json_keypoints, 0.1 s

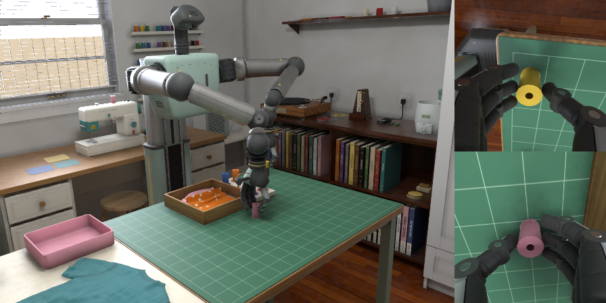R 620 -153 43, -6 0 -100, -100 3 6, 28, tips 0 -24 145, 23 21 147, 0 22 147, -23 21 147. L 311 265 43, -4 -1 -100, 100 -2 -4, 28, tips 0 23 145, 23 -22 147, 0 -22 147, -23 -23 147. Base. Camera 1536 -1150 624, -70 66 -27, 69 72 -4
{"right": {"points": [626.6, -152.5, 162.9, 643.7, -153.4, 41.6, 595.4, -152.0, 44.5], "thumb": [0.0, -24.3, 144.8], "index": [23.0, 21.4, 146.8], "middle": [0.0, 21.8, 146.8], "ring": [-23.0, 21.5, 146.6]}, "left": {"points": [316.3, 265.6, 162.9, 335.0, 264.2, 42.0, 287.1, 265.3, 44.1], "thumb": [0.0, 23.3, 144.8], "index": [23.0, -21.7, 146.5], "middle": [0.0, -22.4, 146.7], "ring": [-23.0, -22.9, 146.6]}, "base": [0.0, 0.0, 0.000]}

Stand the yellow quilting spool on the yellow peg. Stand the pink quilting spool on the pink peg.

{"right": {"points": [626.6, -152.6, 162.8, 635.3, -153.1, 42.1, 604.0, -152.2, 43.9], "thumb": [0.0, -20.9, 144.6], "index": [23.0, 19.1, 146.9], "middle": [0.0, 19.4, 146.7], "ring": [-23.0, 19.3, 146.6]}, "left": {"points": [316.3, 265.6, 162.9, 326.7, 264.3, 42.4, 295.4, 265.0, 43.7], "thumb": [0.0, 20.7, 144.8], "index": [23.0, -19.3, 146.5], "middle": [0.0, -19.8, 146.6], "ring": [-23.0, -19.4, 146.5]}, "base": [0.0, -0.1, 0.000]}
